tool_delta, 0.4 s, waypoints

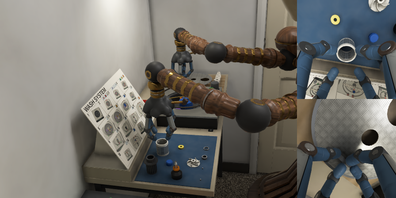R 150 764 1910, 0 100 0, -26 0 -96, 34, tips 0 -29 174, 12 0 166, 0 24 172, -14 0 167. L -14 713 1159, 0 100 0, 66 0 -75, 59, tips 0 39 179, 40 0 179, 0 -39 179, -39 0 179. Camera 1679, -4 43 90, 100 10 0

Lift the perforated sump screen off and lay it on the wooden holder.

R500500497500500500487t500503500i509500507m500497500r491500507 L500500500500500500499t500500500i501499500m500500500r500500500
